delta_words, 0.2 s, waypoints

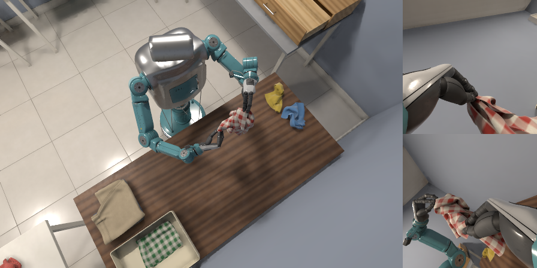R 95 1076 351, 40 -26 88, 91 -2 -42, 0, tips 14 41 125, 22 47 125, 6 48 126. L 202 913 394, -6 57 -82, 4 82 57, 0, tips 11 -40 125, 21 -43 123, 5 -51 127. Base. Camera 1487, 0 96 29, 100 0 0

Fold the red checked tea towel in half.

R left 12 up 13 near 11 tipnear 9 cw 2 tipright 3t504527488i496483492m498490494 L left 1 down 2 near 2 ccw 2t508470487i498512494m499511493 B500500500
